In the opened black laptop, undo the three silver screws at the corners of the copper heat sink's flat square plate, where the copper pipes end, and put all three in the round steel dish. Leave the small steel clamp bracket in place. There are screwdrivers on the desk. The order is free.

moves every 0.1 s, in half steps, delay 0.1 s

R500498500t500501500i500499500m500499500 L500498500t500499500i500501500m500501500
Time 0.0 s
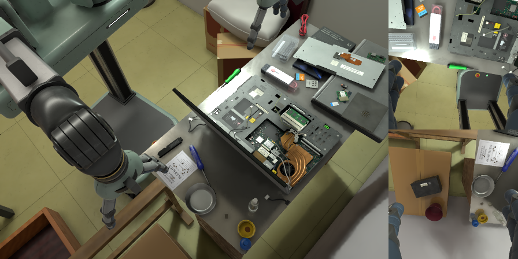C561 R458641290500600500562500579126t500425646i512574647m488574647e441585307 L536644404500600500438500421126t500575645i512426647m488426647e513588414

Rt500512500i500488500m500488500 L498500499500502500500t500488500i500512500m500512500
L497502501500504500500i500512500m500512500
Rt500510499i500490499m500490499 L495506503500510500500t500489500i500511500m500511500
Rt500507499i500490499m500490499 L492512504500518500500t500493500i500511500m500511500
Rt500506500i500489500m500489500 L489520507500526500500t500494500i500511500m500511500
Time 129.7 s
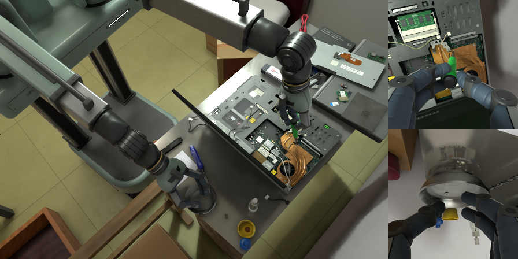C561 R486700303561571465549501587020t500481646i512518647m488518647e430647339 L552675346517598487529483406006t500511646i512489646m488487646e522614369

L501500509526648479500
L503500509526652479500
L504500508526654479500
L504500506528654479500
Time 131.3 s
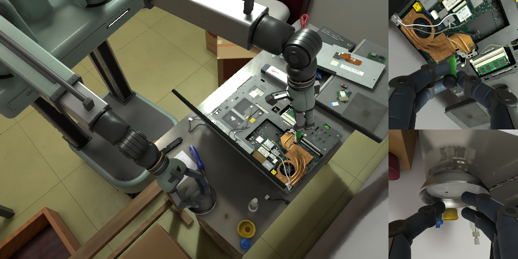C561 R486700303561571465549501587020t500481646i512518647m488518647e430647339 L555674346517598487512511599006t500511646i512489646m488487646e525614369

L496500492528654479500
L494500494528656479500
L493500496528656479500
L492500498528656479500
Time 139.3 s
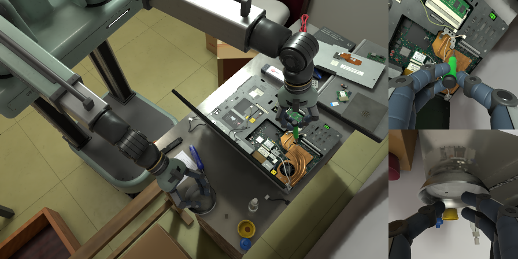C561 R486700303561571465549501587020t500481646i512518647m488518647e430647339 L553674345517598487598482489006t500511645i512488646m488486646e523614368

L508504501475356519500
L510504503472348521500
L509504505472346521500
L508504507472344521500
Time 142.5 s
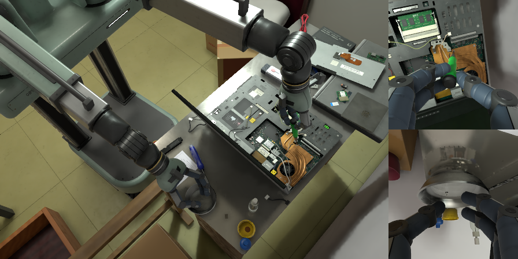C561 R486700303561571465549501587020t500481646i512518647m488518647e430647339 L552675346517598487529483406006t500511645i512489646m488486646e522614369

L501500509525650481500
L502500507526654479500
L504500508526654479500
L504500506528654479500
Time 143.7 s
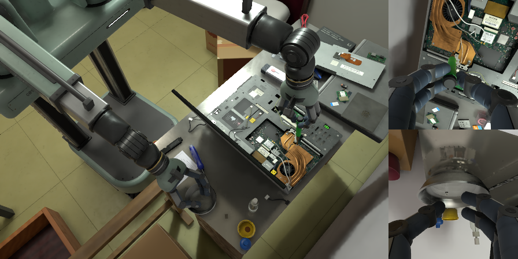C561 R486700303561571465549501587020t500481646i512518647m488518647e430647339 L555674348517598487431521569006t500511645i512488646m488487646e525614370

L502498492528656479500
L501498492528656479500
L499498491528654479500
L499498491528654479500
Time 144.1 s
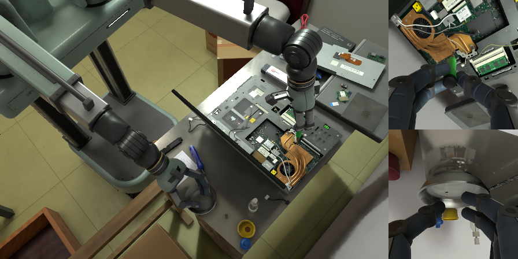C561 R486700303561571465549501587020t500481646i512518647m488518647e430647339 L555674346517598487512511599006t500511645i512488646m488487646e525614369

L496500492528654479500
L494500494528654479500
L493500496528654479500
L492500498528656479500
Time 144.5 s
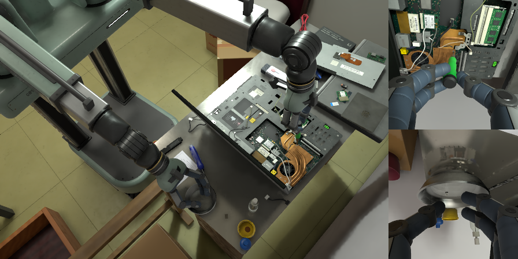C561 R486700303561571465549501587020t500481646i512518647m488518647e430647339 L554674345517598487584492554006t500511645i512488646m488487646e524614368

L492500499528656479500
L492502499525648481500
L494500500519606487500
L496500501511558493500
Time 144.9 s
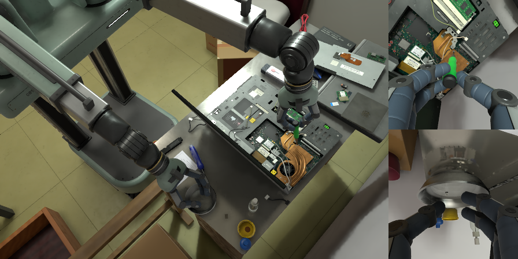C561 R486700303561571465549501587020t500481646i512518647m488518647e430647339 L553674345517598487595480474006t500511645i512488646m488487646e523614368

hold
hold
hold
hold
L504502499492464504500
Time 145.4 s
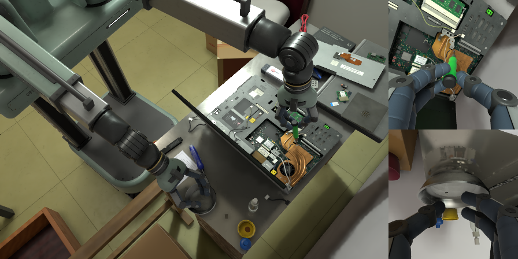C561 R486700303561571465549501587020t500481646i512518647m488518647e430647339 L553674345517598487592480465006t500511645i512488646m488487646e523614368

L507504498486424510500
L509504499481384515500
L508504501476362517500
L508504502475350519500
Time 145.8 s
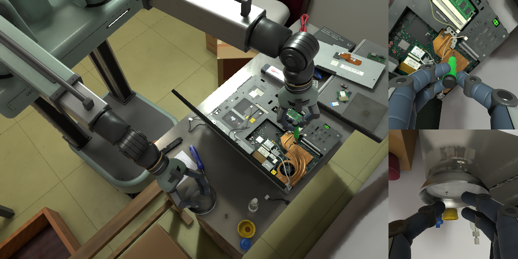C561 R486700303561571465549501587020t500481646i512518647m488518647e430647339 L554674345517598487598484507006t500511645i512489646m488486646e524614368

L510504503472346521500
L509504505472346521500
L506504506472344521500
L504506508472344521500
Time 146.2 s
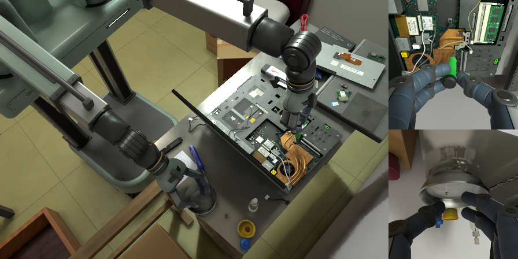C561 R486700303561571465549501587020t500481646i512518647m488518647e430647339 L555674345517598487559500581006t500511645i512489646m488486646e525614368

L503506509472344521500
L501506509472344521500
L499506508472344522500
L498508508472344522500
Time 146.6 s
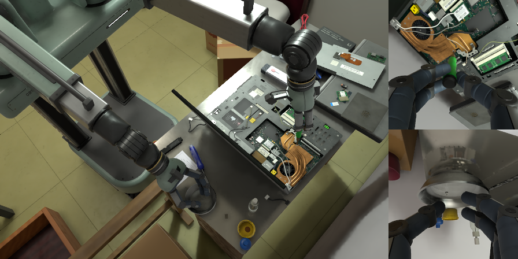C561 R486700303561571465549501587020t500481646i512518647m488518647e430647339 L555674347518598487475517595006t500511645i512489646m488486646e525614370

L496508507472344522500
L494508506472344521500
L492508504474344521500
L491508501474344521500
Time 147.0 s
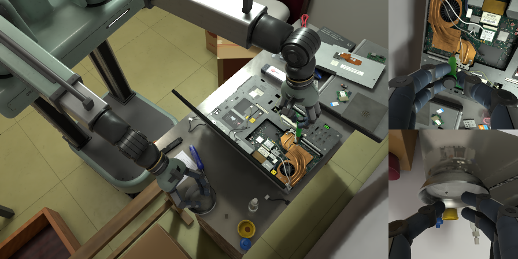C561 R486700304561571465549501587020t500481646i512518647m488518647e430647339 L555675348517598487410521538006t500511645i512489646m488486646e524614371

L492506499472344522500
L490506497472344522500
L491506495472344521500
L494506494472344521500
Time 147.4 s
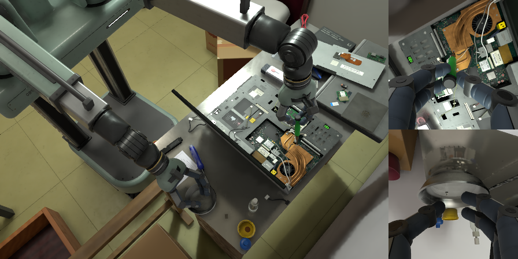C561 R486700303561571465549501587020t500481646i512518647m488518647e430647339 L553675348517598487413509452006t500511645i512489646m488486646e523614371

L494506492472344521500
L497504491472344522500
L499504491472344522500
L501504490472344522500t500486494m500514494
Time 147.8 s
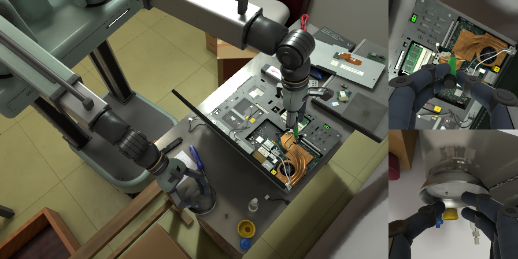C561 R486700303561571465549501587020t500481646i512518647m488518647e430647339 L552675347517598487481490402006t500511645i512489646m488486646e522614370

L501504490475352519500
L502504492482392515500
hold
hold
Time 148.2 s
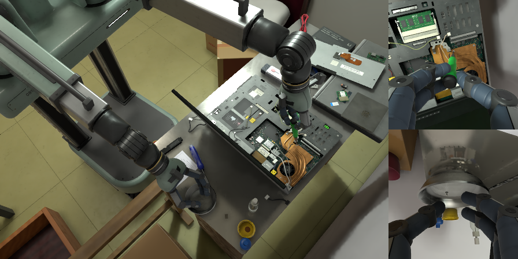C561 R486700303561571465549501587020t500481646i512518647m488518647e430647339 L552675346517598487553480418006t500511645i512489646m488487646e522614369

hold
L500506500500498500500
hold
hold
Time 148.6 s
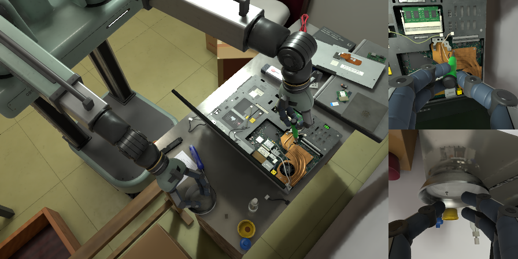C561 R486700303561571465549501587020t500481646i512518647m488518647e430647339 L552675346517598487558480421006t500511645i512489646m488487646e522614369

L499502502506536496500
L499500504514576490500
L500500506519616485500
L499500508524638483500
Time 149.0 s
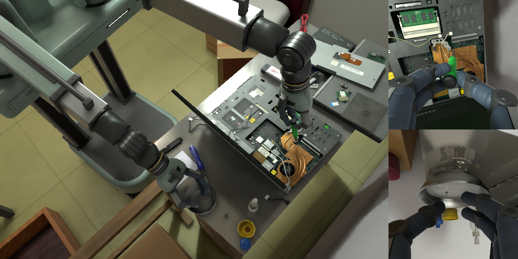C561 R486700303561571465549501587020t500481646i512518647m488518647e430647339 L552675346517598487537482409006t500511645i512489646m488487646e522614369

L501500509525648481500
L501500509528654479500
L504500508528654479500
L504500506528654479500
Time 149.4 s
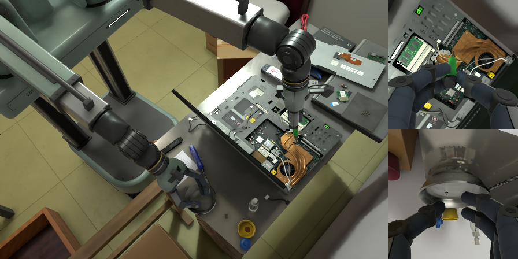C561 R486700303561571465549501587020t500481646i512518647m488518647e430647339 L552675347517598487456496410006t500511646i512489646m488487646e522614370

L507498504528654479500
L507498504528654479500
L510498503528654479500
L508498501527654481500
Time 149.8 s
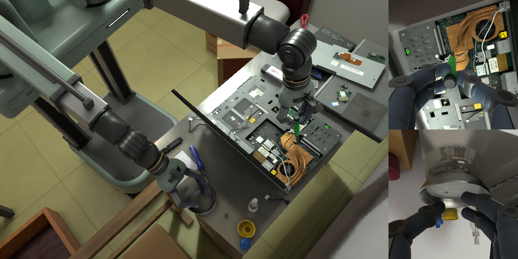C561 R486700303561571465549501587020t500481646i512518647m488518647e430647339 L553675348517598487404514477006t500511646i512489646m488487646e523614371

L509498499527654481500
L508498496527654481500
L506498494528654479500
L504498493528656479500
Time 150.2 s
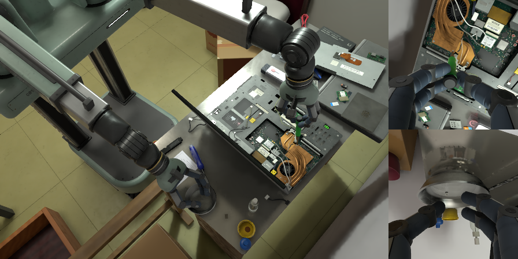C561 R486700303561571465549501587020t500481646i512518647m488518647e430647339 L555674348517598487424521561006t500511646i512489646m488487646e525614370

L503498490526656479500
L501498492528656479500
L499498491528654479500
L499498491528654479500
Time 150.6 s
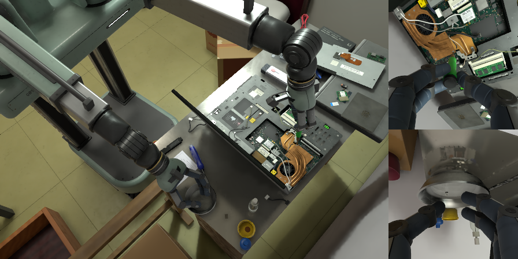C561 R486700303561571465549501587020t500481646i512518647m488518647e430647339 L555674346517598487501513599006t500511646i512489646m488487646e525614369

L496500492528654479500
L494500494528654479500
L493500496528654479500
L492500498528654479500
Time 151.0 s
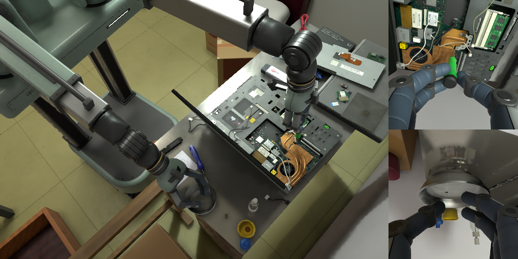C561 R486700303561571465549501587020t500481646i512518647m488518647e430647339 L555674345517598487578494563006t500511646i512489646m488487646e524614368

L492500499527656481500
L492502499525648481500
L494500500519606487500
L496500501511558493500
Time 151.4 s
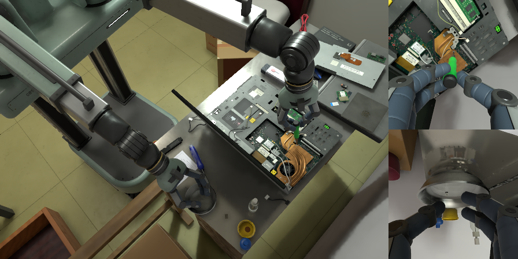C561 R486700303561571465549501587020t500481646i512518647m488518647e430647339 L553674345517598487596481481006t500511646i512489646m488487646e523614368

hold
L500500500501506498500
hold
hold
